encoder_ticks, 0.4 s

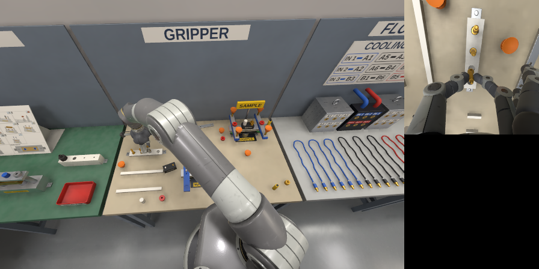R joints -55 60 0 67 -17 61 24, 456 569 922, 0 0 -100, 97 26 0, 6, tips 0 -17 176, 30 111 168, 0 13 178, -30 111 168. Torso joints 865. Base. Camera 13 170 1725, 59 10 -80, 17 -99 0
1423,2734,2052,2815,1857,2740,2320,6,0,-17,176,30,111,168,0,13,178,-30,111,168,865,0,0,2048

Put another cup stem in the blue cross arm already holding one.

1481,2572,2117,3019,1851,2680,2160,0,0,-11,173,30,98,176,0,3,175,-30,98,175,865,0,0,2048
